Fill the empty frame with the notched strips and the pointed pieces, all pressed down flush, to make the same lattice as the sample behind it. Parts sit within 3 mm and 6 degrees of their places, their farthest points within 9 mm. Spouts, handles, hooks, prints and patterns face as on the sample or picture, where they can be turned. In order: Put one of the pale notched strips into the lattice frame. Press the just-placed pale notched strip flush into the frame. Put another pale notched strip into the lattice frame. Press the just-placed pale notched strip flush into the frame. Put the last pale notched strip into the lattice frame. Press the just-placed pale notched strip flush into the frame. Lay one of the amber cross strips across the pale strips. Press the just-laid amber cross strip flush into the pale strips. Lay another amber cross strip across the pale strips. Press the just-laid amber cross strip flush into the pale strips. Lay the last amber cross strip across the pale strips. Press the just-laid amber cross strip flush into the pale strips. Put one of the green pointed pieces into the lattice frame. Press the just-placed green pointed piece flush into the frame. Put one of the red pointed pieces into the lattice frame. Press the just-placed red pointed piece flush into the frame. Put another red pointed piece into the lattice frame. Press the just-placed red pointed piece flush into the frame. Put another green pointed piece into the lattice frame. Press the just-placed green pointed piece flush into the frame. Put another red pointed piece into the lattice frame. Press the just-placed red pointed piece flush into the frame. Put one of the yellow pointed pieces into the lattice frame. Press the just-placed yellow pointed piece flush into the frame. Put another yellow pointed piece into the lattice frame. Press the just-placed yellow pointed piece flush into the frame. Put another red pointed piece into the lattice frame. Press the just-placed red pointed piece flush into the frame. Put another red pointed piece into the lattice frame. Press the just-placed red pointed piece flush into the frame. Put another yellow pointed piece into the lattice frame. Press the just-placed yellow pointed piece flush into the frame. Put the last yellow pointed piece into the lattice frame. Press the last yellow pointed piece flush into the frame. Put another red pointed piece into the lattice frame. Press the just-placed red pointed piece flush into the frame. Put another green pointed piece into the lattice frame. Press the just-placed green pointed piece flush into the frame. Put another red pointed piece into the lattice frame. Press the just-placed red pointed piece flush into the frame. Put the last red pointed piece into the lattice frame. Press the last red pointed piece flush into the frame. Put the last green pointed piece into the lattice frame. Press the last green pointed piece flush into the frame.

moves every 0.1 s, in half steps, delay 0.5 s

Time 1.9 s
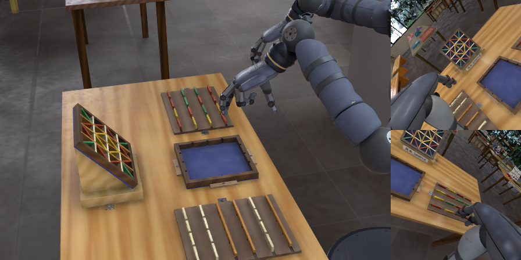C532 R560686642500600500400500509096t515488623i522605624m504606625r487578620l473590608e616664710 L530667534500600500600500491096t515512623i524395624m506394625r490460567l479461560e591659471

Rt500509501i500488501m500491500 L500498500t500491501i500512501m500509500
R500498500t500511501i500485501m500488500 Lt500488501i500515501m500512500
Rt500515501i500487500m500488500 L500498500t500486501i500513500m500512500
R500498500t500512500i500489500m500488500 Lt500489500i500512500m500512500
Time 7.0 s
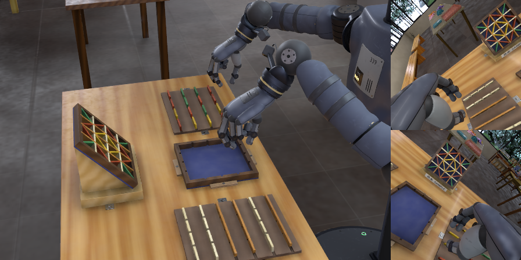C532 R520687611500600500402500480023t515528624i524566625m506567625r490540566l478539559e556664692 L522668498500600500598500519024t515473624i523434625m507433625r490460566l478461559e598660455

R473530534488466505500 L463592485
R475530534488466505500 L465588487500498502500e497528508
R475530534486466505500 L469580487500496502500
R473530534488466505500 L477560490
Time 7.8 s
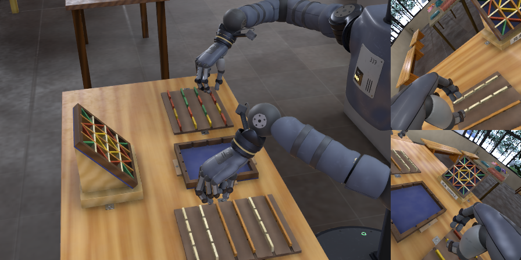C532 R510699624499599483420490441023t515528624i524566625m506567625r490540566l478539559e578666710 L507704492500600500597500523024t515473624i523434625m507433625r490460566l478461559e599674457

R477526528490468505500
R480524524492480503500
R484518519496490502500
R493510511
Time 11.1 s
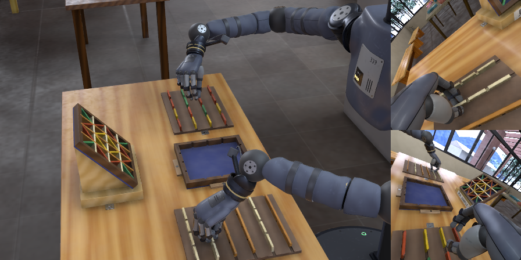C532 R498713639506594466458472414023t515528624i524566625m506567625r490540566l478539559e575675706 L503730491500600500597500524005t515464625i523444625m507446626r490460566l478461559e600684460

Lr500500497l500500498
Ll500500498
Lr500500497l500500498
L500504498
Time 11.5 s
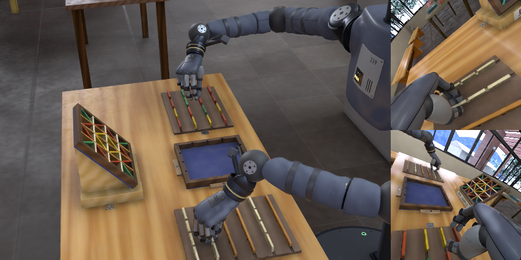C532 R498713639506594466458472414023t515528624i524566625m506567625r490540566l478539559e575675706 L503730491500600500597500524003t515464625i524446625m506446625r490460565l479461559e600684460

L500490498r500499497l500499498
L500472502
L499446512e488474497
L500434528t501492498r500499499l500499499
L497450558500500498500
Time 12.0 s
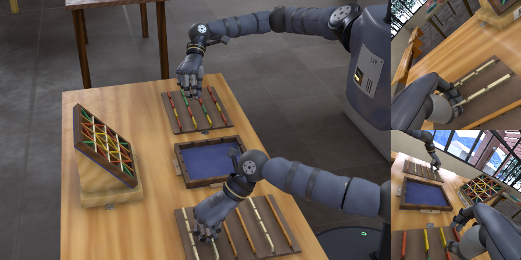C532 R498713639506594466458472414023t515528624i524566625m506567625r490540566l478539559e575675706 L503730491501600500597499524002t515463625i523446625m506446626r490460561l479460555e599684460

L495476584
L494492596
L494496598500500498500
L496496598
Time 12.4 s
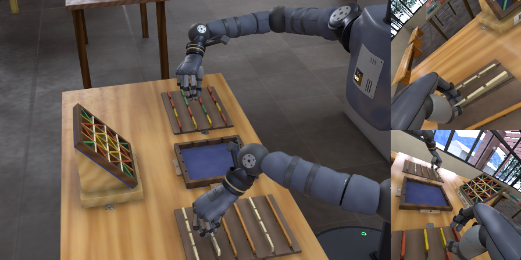C532 R497713639507594467458472414023t515528624i524566625m506567625r490540566l478539559e575675706 L503724492501600500597499524002t515462625i523445625m507446626r490459558l478459553e598682460

L496498598e449502552
L494498598
L494498598
L496500598500502498500
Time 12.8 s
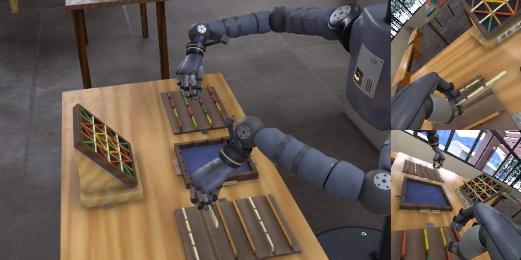C532 R497713639507594467458472414023t515528624i524566625m506567625r490540566l478539559e575675706 L502717511502600501597498524002t515463625i523445625m507446626r490458558l478458553e587682468

L496498596
L496498598e458496571
L494500596e462494573
L495512584e472502568
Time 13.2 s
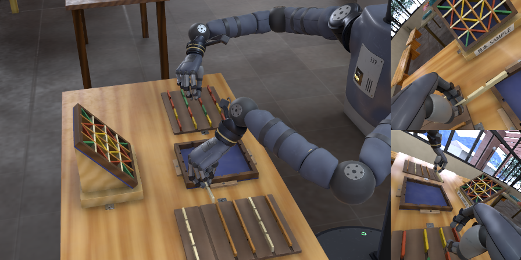C532 R498713639506594467458472414023t515528624i524566625m506567625r490540566l478539559e575675706 L501717530502600501597498524002t515463625i523445625m507446626r490458558l478458553e578682477

L498526568502500498500
L499534538
L499532510t499492497r500499499
L500520498
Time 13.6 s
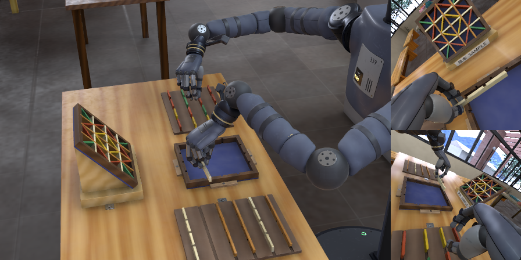C532 R498713639507594467458472414023t515528624i524566625m506567625r490540566l478539559e575675706 L500717555503600500597497523002t515463625i523445625m507446626r490458558l478458553e567683497

L500506498
hold
hold
L500502500497506508500
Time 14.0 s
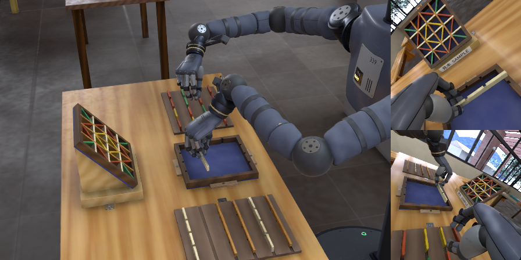C532 R498713639506594466458472414023t515528624i524566625m506567625r490540566l478539559e575675706 L499721567504600501597496523002t515463625i523445625m506446626r490458558l478458553e565685505

L502504498495510514500
L502508498497508508500
L500508498
hold
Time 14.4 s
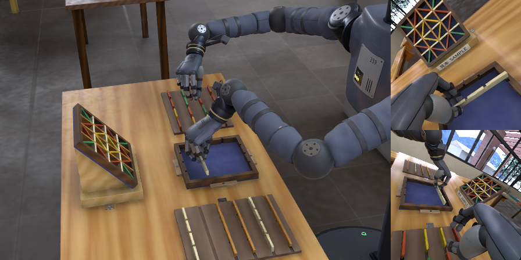C532 R498713639506594466458472414023t515528624i524566625m506567625r490540566l478539559e575675706 L499724567504600501597496523002t514463624i523445625m506446626r490457557l478458553e565686505

hold
hold
L500500500500500502500
L500502500
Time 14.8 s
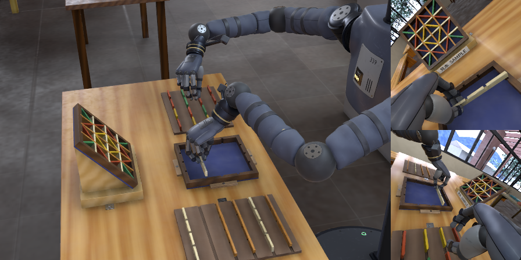C532 R498713639506594466458472414023t515528624i524566625m506567625r490540566l478539559e575675706 L499725567498600499598502518002t514463624i523445625m507446626r490457557l478458553e566687503

L500506500
L500506500
L500506500
L500506500
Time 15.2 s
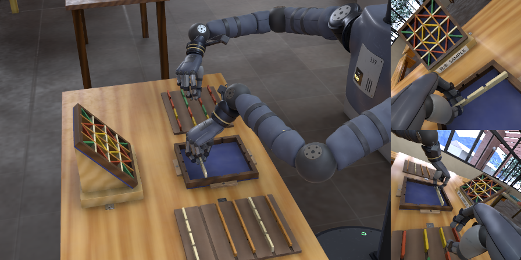C532 R498713639506594466458472414023t515528624i524566625m506567625r490540566l478539559e575675706 L499726567498600499598502518002t514463624i523445625m506446626r490457557l478458553e566688503

hold
hold
Lt500493498m499506497
hold
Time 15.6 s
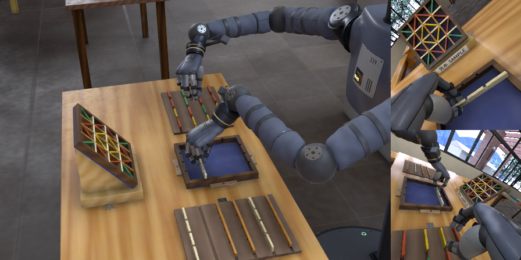C532 R498713639506594466458472414023t515528624i524566625m506567625r490540566l478539559e575675706 L499727567498600499598503518002t514463624i523445625m507446626r490457557l478458553e567688503

Lt500494499i500502499m500505498
Lt500498500i500501500m500501500
L500498500t500501500i500499500m500499500
L500496500t500502499i500498500m500498500
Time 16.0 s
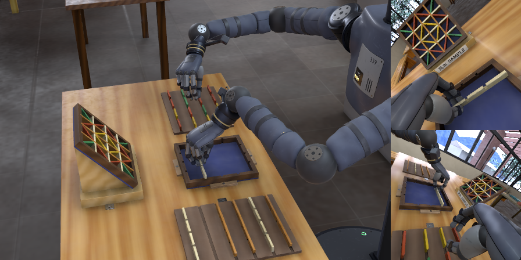C532 R498713639506594466458472414023t515528624i524566625m506567625r490540566l478539559e575675706 L499727567498600499598503518002t514463624i523445625m506446626r490457557l478458553e567688503

L500496500t500503500i500496500m500496500
L500494500t500504500i500495500m500495500
L500490500t500502500m500495500r500500502l500500501
L500482500m500497499r500502503l500501504
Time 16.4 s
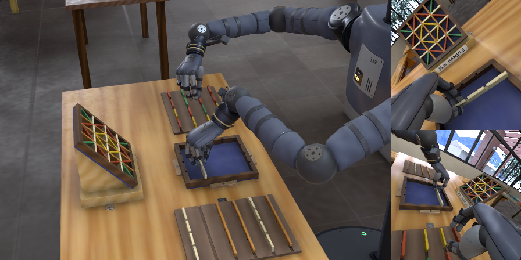C532 R498713639506594466458472414023t515528624i524566625m506567625r490540566l478539559e575675706 L499727567498600499598503518003t515463625i524445626m506446626r490457557l478458553e567689503

L500478502r500503504l500501503
L499482506500494498500r500501503l501503504
L499492510502488496500r500500502l501502503
L499498508502492496500r500500502l501501503
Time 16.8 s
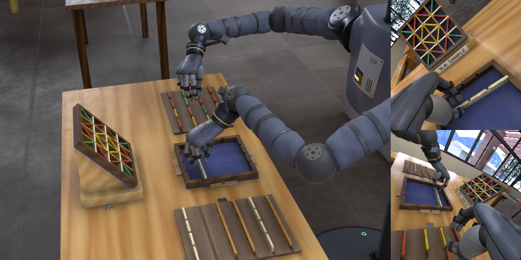C532 R498713639506594466458472414023t515528624i524566625m506567625r490540566l478539559e575675706 L499726567498600499598503518012t514467625i523440625m506440626r490457557l478458553e567688503

Lr500500502
Lr500500502
Lr500500502l500500501
Lt500503500i500497500m500498500r500500502
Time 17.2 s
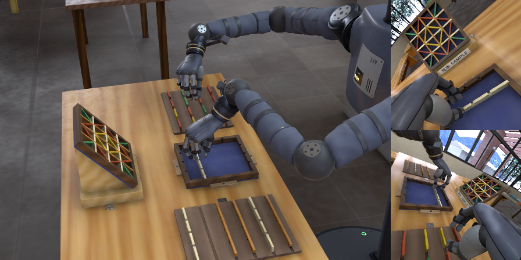C532 R498713639506594467458472414023t515528624i524566625m506567625r490540566l478539559e575675706 L499722568499600499598502521013t515467624i523440625m506439625r490460561l478461557e566687504

L500498500
hold
L500498498
L500498498
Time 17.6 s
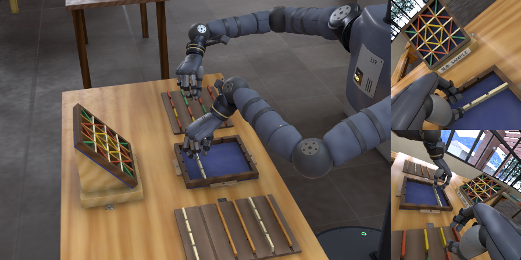C532 R498713639506594466458472414023t515528624i524566625m506567625r490540566l478539559e575675706 L499722568500600500597500523013t515467624i523440625m506439625r490460564l479461559e565686506

L500498500
hold
hold
hold
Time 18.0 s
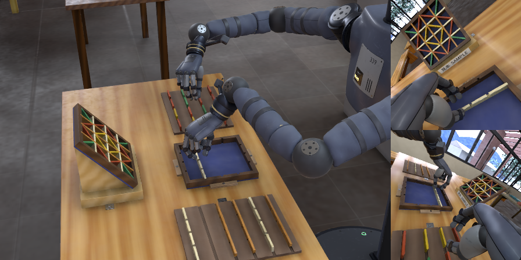C532 R498713639506594466458472414023t515528624i524566625m506567625r490540566l478539559e575675706 L499722568500600500597500523018t514470624i523437625m506437625r490460565l479461560e565686506

L502508498
L502518496e502502496
L501530492500498500500e505506494
L501536490
L503534494
L500522496
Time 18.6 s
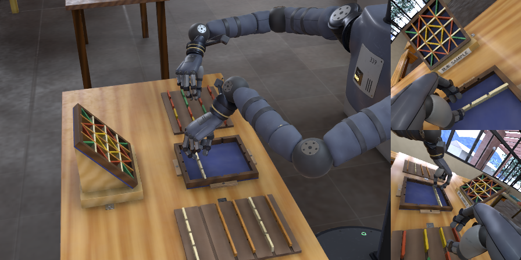C532 R498713639506594466458472414023t515528624i524566625m506567625r490540566l478539559e575675706 L499723568500600500597500523018t514470624i523437625m506437625r490460565l479461560e565687505

L500512496
hold
hold
hold
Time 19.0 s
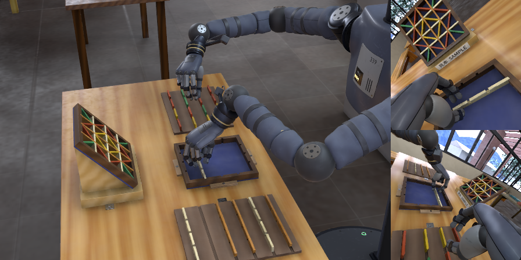C532 R498713639506594466458472414023t515528624i524566625m506567625r490540566l478539559e575675706 L499729567500600500597500524018t514470624i523437625m506437625r490460565l479461560e566688504

Lt501494500i500505500m500505500
hold
Lt500494500i500506500m500505500
Lt500495500i500506500m500505500
Lt500495500i500506500m500505500
Lt500499500i500506500m500505500
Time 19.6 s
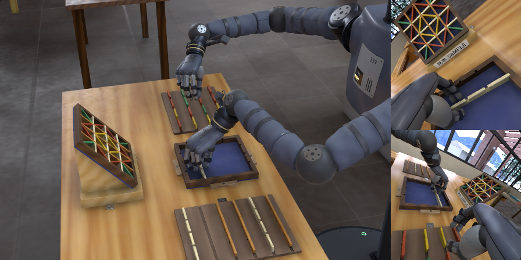C532 R498713639506594466458472414023t515528624i524566625m506567625r490540566l478539559e575675706 L499731566500600500597500524018t514470624i523437625m506437625r490460565l479461560e567690504

L500498502t500497499i500502499m500502499
L502492502t501492497i499503498m500503498r500500498l500499498
L502482500t501490497r500500497l501500497
L500470500t501490497i499504499m499504498l501500497
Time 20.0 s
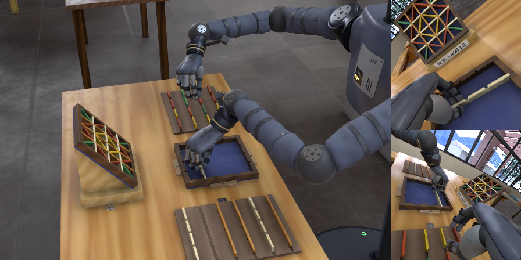C532 R498713639506594466458472414023t515528624i524566625m506567625r490540566l478539559e575675706 L499731566500600500597500524006t515464625i524443626m506443625r490460565l479461560e567690504

L500460500t501491498m499505498r500500497l501499497
L500450500t501492498r500500497l500500498
L500444500498500500500i499505498l500500498
L500448500r500500497l500500498
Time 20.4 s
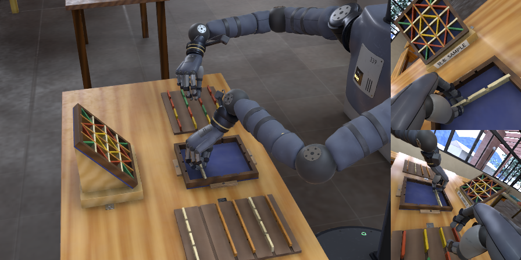C532 R497713639507594466458472414023t515528624i524566625m506567625r490540566l478539559e575675706 L499730567500600500597500524002t515462625i524446626m507445626r490460564l478461559e567689504

L500454500e490472499
L502466500
L500476500r499499499l500499499
L500488502
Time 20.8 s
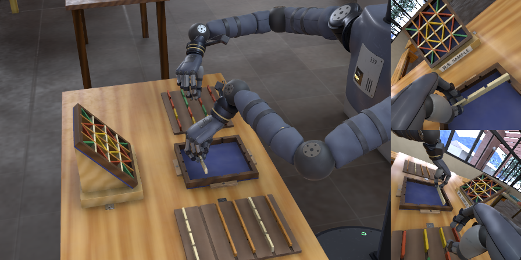C532 R498713639506594466458472414023t515528624i524566625m506567625r490540566l478539559e575675706 L499722567500600500597500524002t515462625i524445626m506445626r491460561l479460555e565686504

L500496500
Lr500498499l500499499
hold
L500502500
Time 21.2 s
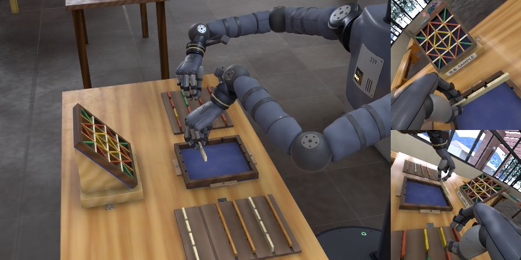C532 R498713639506594466458472414023t515528624i524566625m506567625r490540566l478539559e575675706 L499711567500600499597500524002t515462625i524446626m506445626r491460558l479460553e563680504

L500512500
L500526500
L500544498502504500500
L500556498502506500500
L502548498502504500500
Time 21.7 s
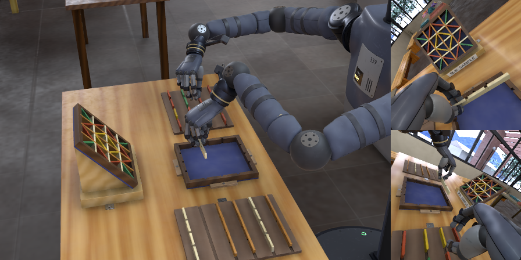C532 R498713639506594466458472414023t515528624i524566625m506567625r490540566l478539559e575675706 L499710567500600499597500524002t515462625i524446626m506445626r490457557l478458552e563680504

L502532498
L500516500
hold
hold
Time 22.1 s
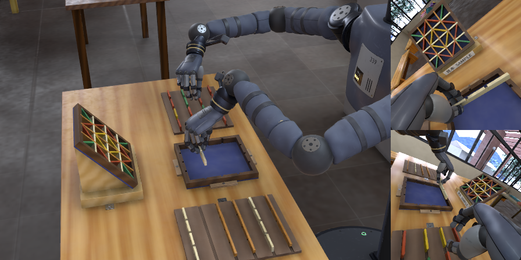C532 R498713639506594466458472414023t515528624i524566625m506567625r490540566l478539559e575675706 L499718567500600500597500522002t515462625i524446626m506445626r490457557l478458552e564683504

hold
L500506500499500506500
L502514498499500510500
hold
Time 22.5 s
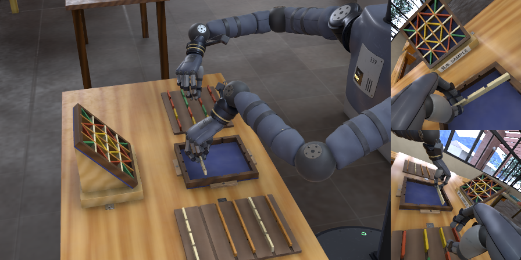C532 R498713639506594466458472414023t515528624i524566625m506567625r490540566l478539559e575675706 L499724567500600501598500521002t515462625i524446626m506445626r490457557l478458552e566687503

L500502500
hold
hold
L502502500502500500500
L502504500
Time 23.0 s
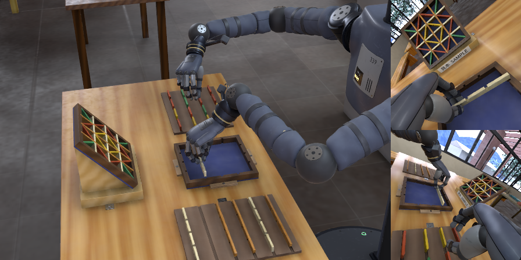C532 R498713639506594466458472414023t515528624i524566625m506567625r490540566l478539559e575675706 L499726566496600500598504521002t515462625i524446626m506445626r490457557l478458552e567689502

L500506500
L500506500
L500506500
L500506500
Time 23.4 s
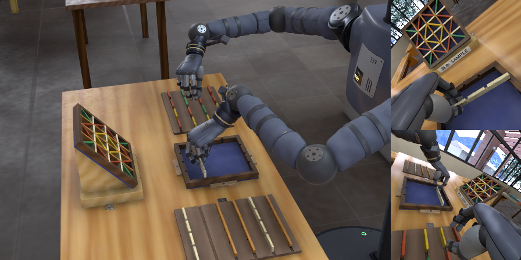C532 R498713639506594466458472414023t515528624i524566625m506567625r490540566l478539559e575675706 L499726567496600500598504521002t515462625i524446626m506445626r490457557l478458552e567689502

hold
hold
hold
Lt500496499i499502499m500502499
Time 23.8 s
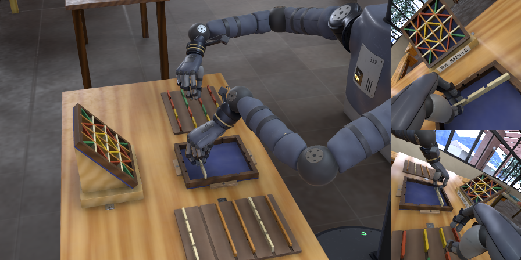C532 R498713639506594466458472414023t515528624i524566625m506567625r490540566l478539559e575675706 L499727567496600501598504521002t515462625i524446626m506445626r490457557l478458552e568690502

L500496500t501500500i500500501m500501500
Lt500502500i500498500m500498500
L500496500t500503500i500497500m500497500
L502494500t500503499i500493500m500496499e496490498
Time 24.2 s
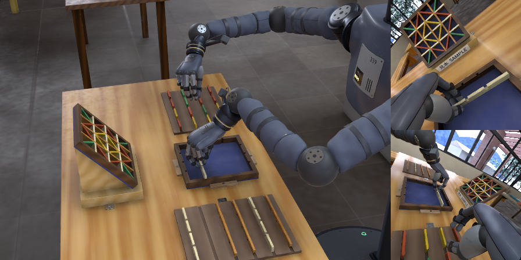C532 R498713639506594466458472414023t515528624i524566625m506567625r490540566l478539559e575675706 L499728567496600501598504521002t515462625i524446626m506445626r490457557l478458552e568690502

L502490500t500504500i500495500m500496500r500500502l500500501
L500482498t500502500r500502503l500502504
L500478500500498498500t500501500i500500499r500501503l500501503
L497482506501496494500r500503504l501502505
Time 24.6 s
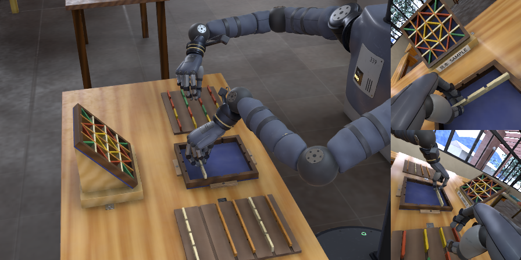C532 R498713639506594466458472414023t515528624i524566625m506567625r490540566l478539559e575675706 L499727567496600501598504521006t515464625i524444626m506443626r490457557l478458552e568690502

L495492512499494492500r500502504l501501504
L497498510499496494500
L500500504r500500502
Lr500500502l500500501
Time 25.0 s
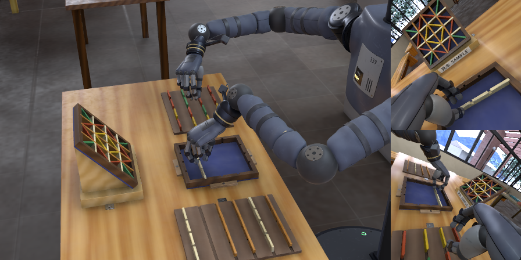C532 R498713639506594466458472414023t515528624i524566625m506567625r490540566l478539559e575675706 L499724567496600501598504522013t515467625i524439626m506440626r490458559l478460554e567688502

hold
Lt500503500i500497500m500497500r500499501
L500498500r500499501
L500496500t500502500
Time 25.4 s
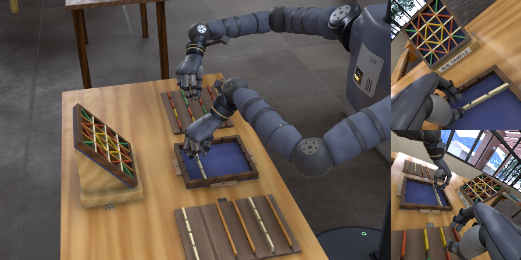C532 R497713639507594466458472414023t515528624i524566625m506567625r490540566l478539559e575675706 L499723569500600501597499525013t515467625i524439625m506439626r490461564l479461559e565686505

hold
hold
hold
L500498500
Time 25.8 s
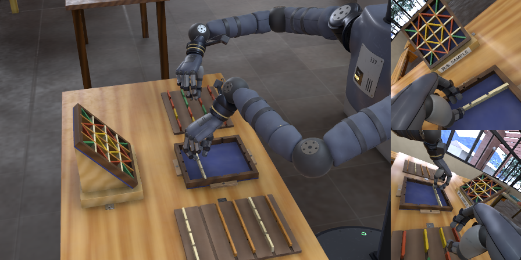C532 R498713639506594466458472414023t515528624i524566625m506567625r490540566l478539559e575675706 L499723568500600501597500524016t515468625i524438625m506438626r490460565l478461559e565686506

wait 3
L502508498
L502520496498500500500
L503532492
L503536492500502500500
L501532492
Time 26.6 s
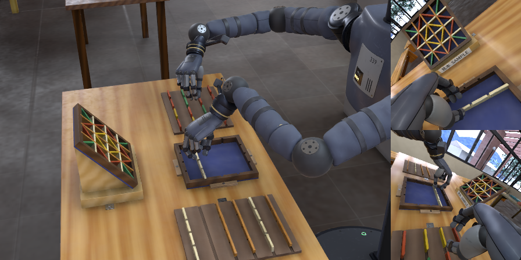C532 R498713639506594466458472414023t515528624i524566625m506567625r490540566l478539559e575675706 L499722568500600501597500524018t515470625i524437625m506436626r490460566l478461559e565686506

L500522496
L502512498
hold
hold
